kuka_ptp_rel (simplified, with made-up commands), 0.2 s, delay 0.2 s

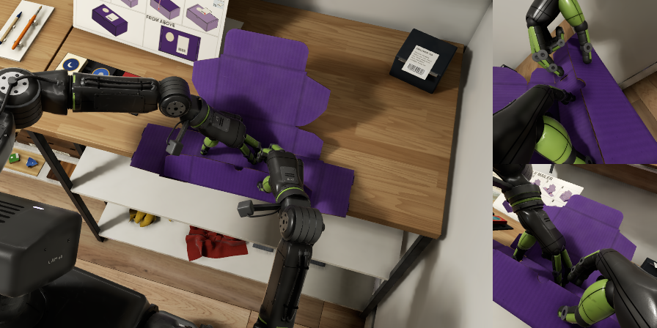R joints 11 15 4 119 45 -70 -3, 498 -165 59, 29 43 -85, 87 24 43, 40, tips 16 15 126, 24 69 126, 6 69 125, -10 40 66, -21 39 60. L joints 87 13 -104 74 103 -38 -25, 531 -70 14, 7 -1 -100, -22 98 -2, 96, tips 16 12 123, 24 -106 124, 6 -110 125, -10 -40 66, -21 -39 60. Torso joints 364. Base. Camera -35 -328 1068, 46 17 -87, 37 -93 1

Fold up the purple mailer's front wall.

R: PTP_REL {A1 -5.61, A2 -0.33, A3 0.34, A4 6.07, A5 -2.49, A6 3.47, A7 -2.39}
R: GRIP(36.9)
R: SET_thumb({thumb_x 0.6, thumb_y -0.1, thumb_z -0.6})
R: SET_index({index_x -0.1, index_y 2.8, index_z 0.0})
R: SET_middle({middle_x 0.0, middle_y 2.8, middle_z -0.1})
L: GRIP(89.8)
L: SET_index({index_x 0.0, index_y -1.0, index_z 0.0})
L: SET_middle({middle_x -0.4, middle_y 3.1, middle_z 0.9})
